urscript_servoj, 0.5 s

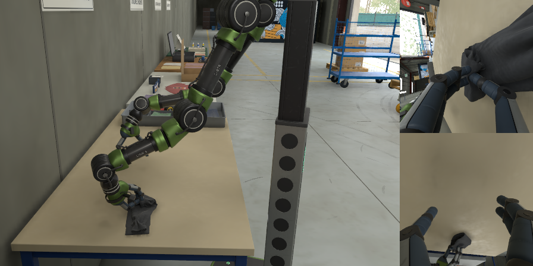R joints -24 26 54 31 -49 151, 581 81 912, -16 17 -97, -72 -69 0, 110, tips 0 -64 145, 12 63 147, -12 63 147. L joints 37 21 48 10 -84 -149, 408 360 868, -30 -80 -53, 18 49 -85, 0, tips 0 14 143, 12 1 146, -12 0 145. Torso joints 803. Base. Camera -188 1463 1556, 29 -90 -32, -95 -31 2
servoj([-0.4165, 0.4529, 0.9505, 0.5402, -0.8499, 2.6364]) # right
rq_move(34) # right
set_thumb([0.000, -0.064, 0.145]) # right
set_index([0.012, 0.063, 0.147]) # right
set_middle([-0.012, 0.063, 0.147]) # right
servoj([0.6379, 0.3579, 0.8393, 0.1710, -1.4653, -2.6055]) # left
rq_move(255) # left
set_thumb([0.000, 0.014, 0.143]) # left
set_index([0.012, 0.001, 0.146]) # left
set_middle([-0.012, 0.000, 0.145]) # left
set_torso([0.803])
set_base([0.000, 0.000, 0.0000])

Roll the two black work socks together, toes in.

servoj([-0.4166, 0.4536, 0.9492, 0.5403, -0.8492, 2.6364]) # right
rq_move(33) # right
servoj([0.6374, 0.3573, 0.8404, 0.1696, -1.4644, -2.6043]) # left
rq_move(211) # left
set_thumb([0.000, 0.021, 0.146]) # left
set_index([0.012, -0.020, 0.146]) # left
set_middle([-0.012, -0.021, 0.147]) # left
set_base([0.000, 0.000, -0.0001])
